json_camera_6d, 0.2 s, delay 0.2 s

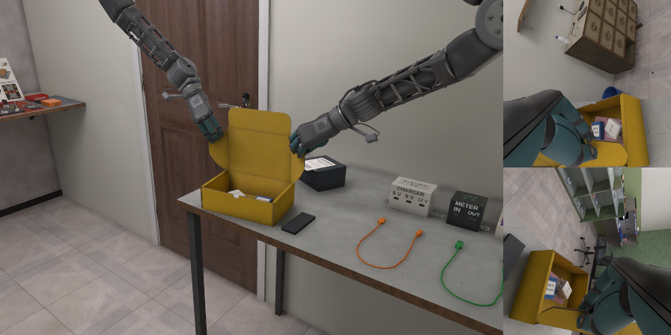R 136 -40 1052, -27 43 86, -90 21 -39, 0, tips 15 38 124, 20 50 125, 5 51 125, -12 52 122. L -118 -91 1171, 45 77 45, -20 -41 89, 0, tips 15 -40 124, 21 -52 125, 4 -53 124, -12 -53 122. Base. Camera 539, 0 -93 -37
{"right": {"position": [0.136, -0.040, 1.052], "rotation": [0.345, 0.881, -0.324, -0.898, 0.209, -0.387], "gripper": 0.000, "thumb": [0.015, 0.038, 0.124], "index": [0.020, 0.050, 0.125], "middle": [0.005, 0.051, 0.125], "ring": [-0.012, 0.052, 0.122]}, "left": {"position": [-0.118, -0.091, 1.171], "rotation": [-0.870, 0.492, 0.029, -0.200, -0.406, 0.892], "gripper": 0.000, "thumb": [0.015, -0.040, 0.124], "index": [0.021, -0.052, 0.125], "middle": [0.004, -0.053, 0.124], "ring": [-0.012, -0.053, 0.122]}, "base": [0.000, 0.000, 0.000]}

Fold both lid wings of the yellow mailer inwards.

{"right": {"position": [0.116, -0.035, 1.046], "rotation": [0.068, 0.929, -0.364, -0.998, 0.059, -0.035], "gripper": 0.000, "thumb": [0.017, 0.055, 0.118], "index": [0.020, 0.042, 0.122], "middle": [0.005, 0.047, 0.123], "ring": [-0.012, 0.048, 0.121]}, "left": {"position": [-0.110, -0.082, 1.154], "rotation": [-0.721, 0.647, -0.250, -0.564, -0.337, 0.754], "gripper": 0.000, "thumb": [0.017, -0.058, 0.117], "index": [0.020, -0.042, 0.121], "middle": [0.004, -0.050, 0.123], "ring": [-0.012, -0.050, 0.121]}, "base": [0.000, 0.000, 0.000]}
